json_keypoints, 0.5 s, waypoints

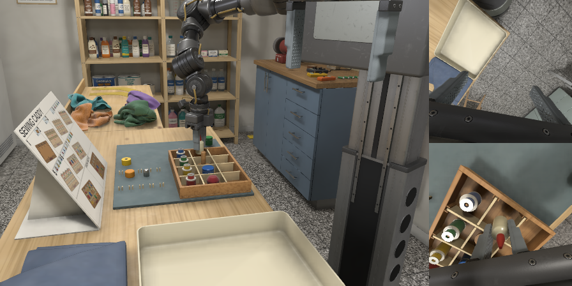R 252 -454 72, 0 0 -100, -91 -41 0, 26. L 538 245 446, 0 0 -100, 0 100 0, 110. Base. Camera 928 524 505, -57 -75 -34, -80 60 1
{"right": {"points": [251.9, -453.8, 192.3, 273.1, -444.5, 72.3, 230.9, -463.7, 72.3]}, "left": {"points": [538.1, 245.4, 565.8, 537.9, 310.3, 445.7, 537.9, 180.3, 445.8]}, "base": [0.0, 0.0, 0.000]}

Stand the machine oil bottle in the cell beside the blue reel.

{"right": {"points": [251.9, -455.0, 165.4, 261.4, -451.1, 45.4, 242.9, -459.5, 45.4]}, "left": {"points": [538.2, 245.1, 565.7, 538.1, 310.0, 445.7, 538.1, 180.0, 445.8]}, "base": [0.0, -0.1, 0.000]}
